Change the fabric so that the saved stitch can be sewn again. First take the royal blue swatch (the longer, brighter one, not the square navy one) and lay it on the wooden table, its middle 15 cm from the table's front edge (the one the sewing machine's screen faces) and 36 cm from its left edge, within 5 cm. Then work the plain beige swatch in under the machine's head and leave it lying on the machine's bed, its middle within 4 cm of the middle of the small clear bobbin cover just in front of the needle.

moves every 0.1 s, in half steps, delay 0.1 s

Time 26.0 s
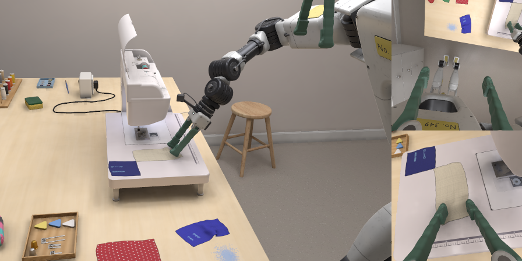C524 R488669588443582489481500598044e574576653 L571552507500600500480500598124e599475438

R491504558500506500500
R491504561500508500500
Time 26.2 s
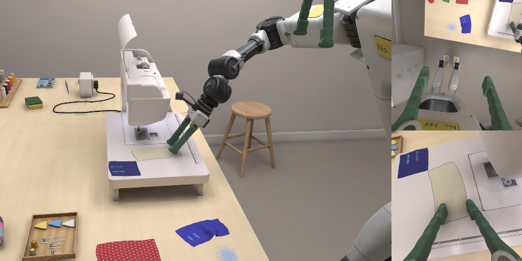C524 R487669593443582491484500599044e576575654 L571552507500600500480500598124e599475438

R491504561500508500500e514486512
R489504560500508500500e511486509
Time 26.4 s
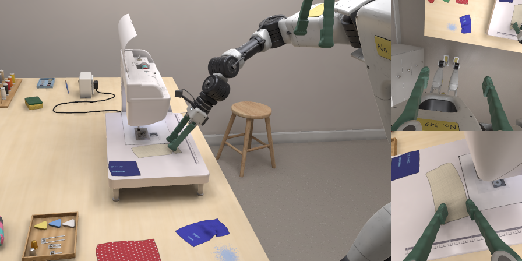C524 R486669598443582492485500599044e578574656 L571552507500600500480500598124e599475438

R489504560501506498500e512488510
R489504560501506498500e512488510
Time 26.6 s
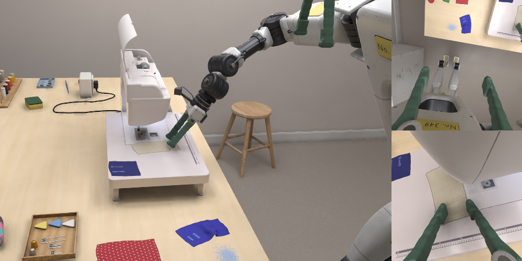C524 R485669606442582494489500599044e580572657 L571552507500600500480500598124e599475438

R489504560500508500500
R489504560500508500500
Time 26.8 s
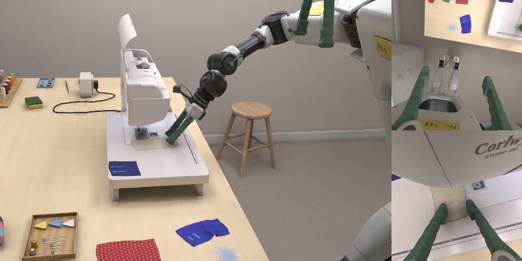C524 R484669610443582495490500600044e581570658 L571552507500600500480500598124e599475438

R491504561500508500500
R494504556500506500500
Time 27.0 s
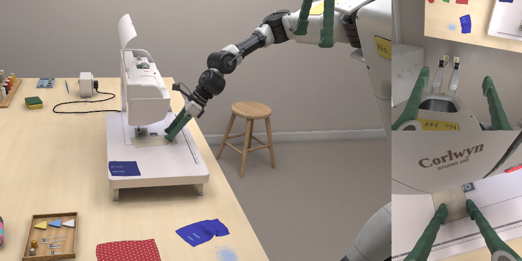C524 R483669616442582496493500600044e582570659 L571552507500600500480500598124e599475438

R497504548501504498500
R503504533501504498500
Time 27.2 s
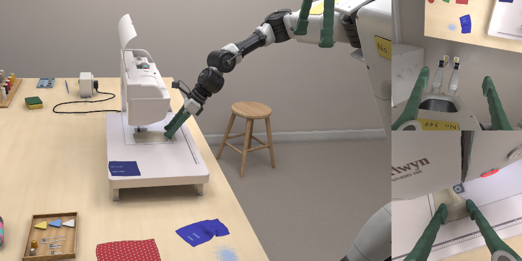C524 R482669624442582498496500600044e584569660 L571552507500600500480500598124e599475438

R506504520
R505504510
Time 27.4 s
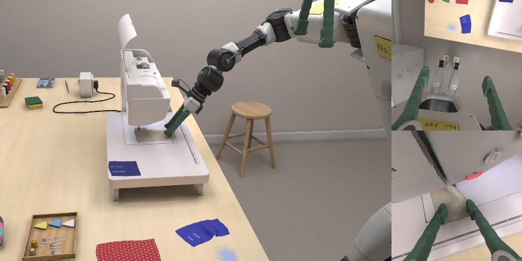C524 R482669628443582499498500600045e585568661 L571552507500600500480500598124e599475438

R502504504500500500500
hold
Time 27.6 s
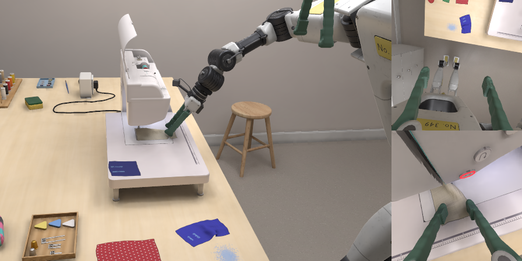C524 R482669629443582499498500600045e586568661 L571552507500600500480500598124e599475438

hold
R502494501
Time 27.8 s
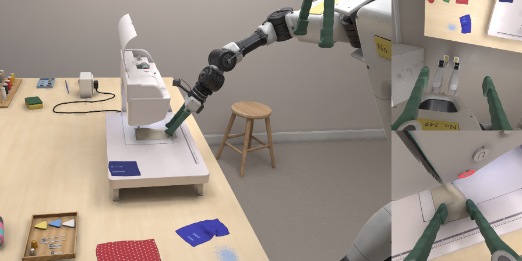C524 R482669629442582499498500600044e586568661 L571552507500600500480500598124e599475438

R506482502500500500505
R512462503500498500500
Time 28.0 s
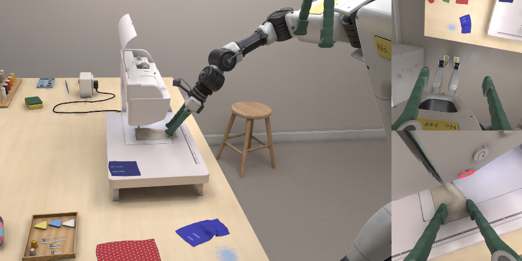C524 R483668629443582499498500600045e586568662 L571552507500600500480500598124e599475438

R523448505499496497528
R542442508501492496500
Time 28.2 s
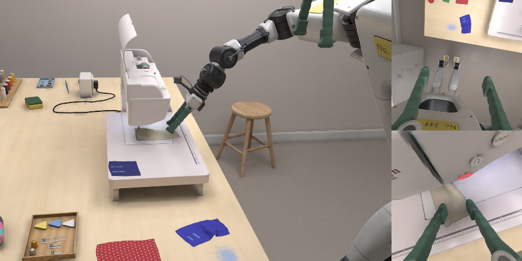C524 R484665629442582499497500600045e588566663 L571552507500600500480500598124e599475438

R562440512502488494540
R572442514500486493533
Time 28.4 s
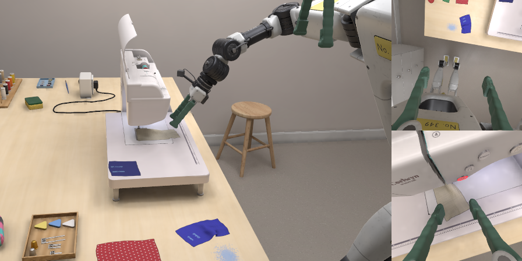C524 R488658630444583497495500600066e592562665 L571552507500600500480500598124e599475438

R575446513498484492537
R569454512501486491500
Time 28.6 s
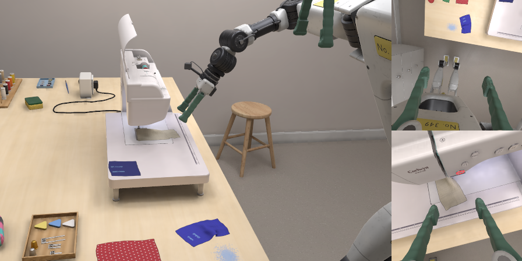C524 R496651632446584495490499599095e599556668 L571552507500600500480500598124e599475438

R556460510500488493515
R536472507499492494500
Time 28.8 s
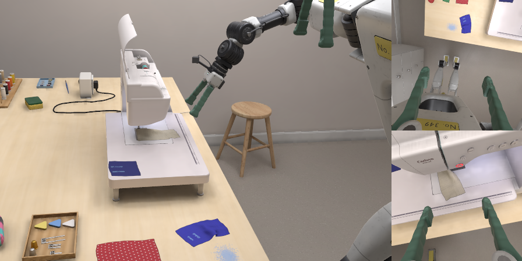C524 R504646633448585492484499599117e606552670 L571552507500600500480500598124e599475438

R521484504499494497500
R511494502
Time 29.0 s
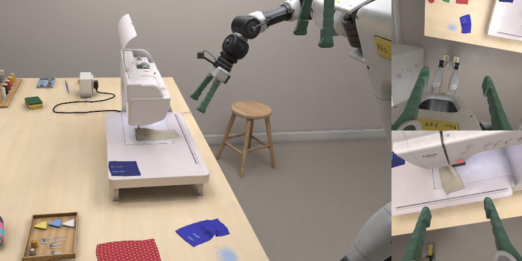C524 R508643634450586491482500598124e610549671 L571552507500600500480500598124e599475438

hold
hold
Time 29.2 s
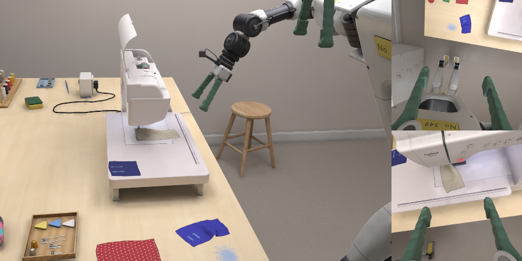C524 R510642634451586490480500598124e612548671 L571552507500600500480500598124e599475438

hold
hold
R492506497500500500494
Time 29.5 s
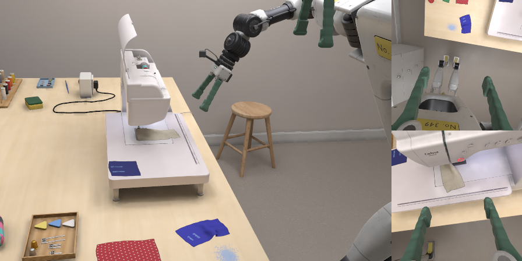C524 R510642634451586490480500598124e612548671 L571552507500600500480500598124e599475438

R483512496500500500478
R469524492501500503500
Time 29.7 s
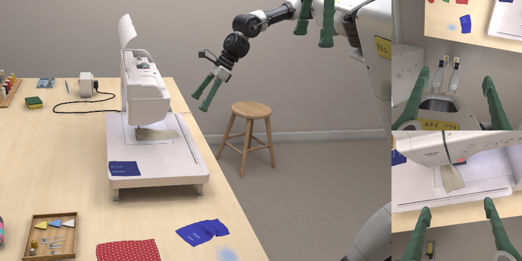C524 R509643634451586490480500598124e611548671 L572552507500600500480500598124e599475438

R457534489499500504460
R449542483499500504468
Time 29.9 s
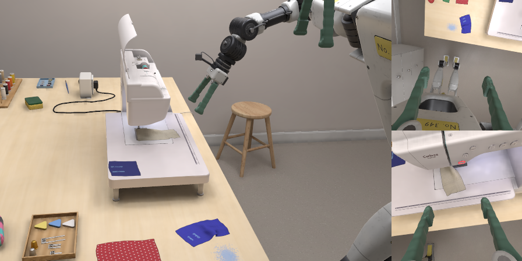C524 R506645633450586490480500598112e608550670 L571552507500600500480500598124e599475438

R442546483498500506460
R440550482498500506500
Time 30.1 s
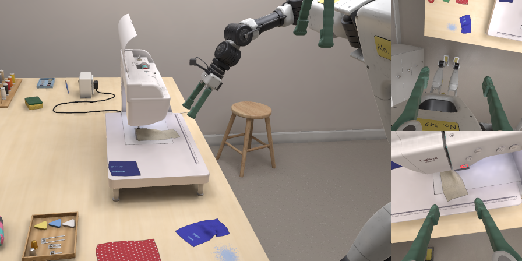C524 R499651631448585489479500598077e603554669 L571552507500600500480500598124e599475438

R440550482498502506471
R442548483500502507500
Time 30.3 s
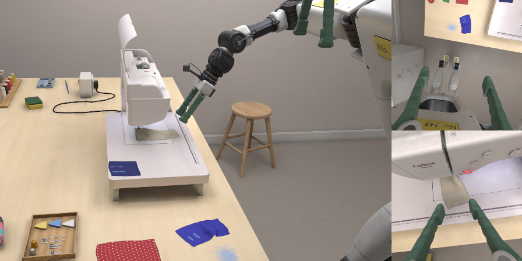C524 R492656629447584488479500598055e597558667 L571552507500600500480500598124e599475438

R449546486501500506487e455530478
R463542490
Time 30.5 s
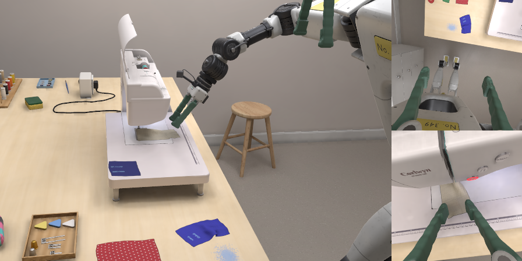C524 R486662627445583488480500598038e592563665 L571552507500600500480500598124e599475438

R474532492
R488528497
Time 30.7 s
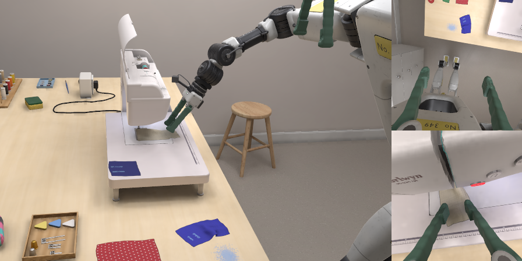C524 R482666626445582489480500598037e587566662 L571552507500600500480500598124e599475438

R492518497
R498510492499500502500
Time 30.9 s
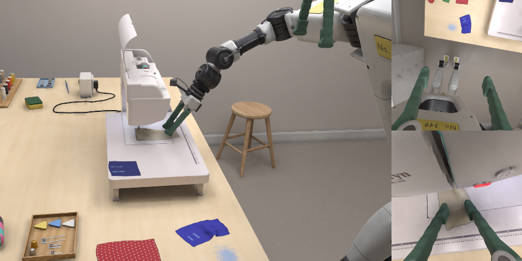C524 R481669626444582489480500598037e585568661 L571552507500600500480500598124e599475438

R502504487499498502500
R506504476500496500500
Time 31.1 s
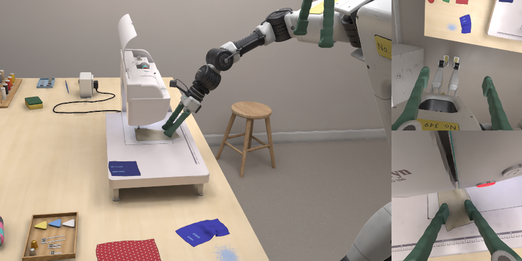C524 R480669625444582488480500598037e585568661 L571552507500600500480500598124e599475438

R510504463500494500500
R508504458500494500500
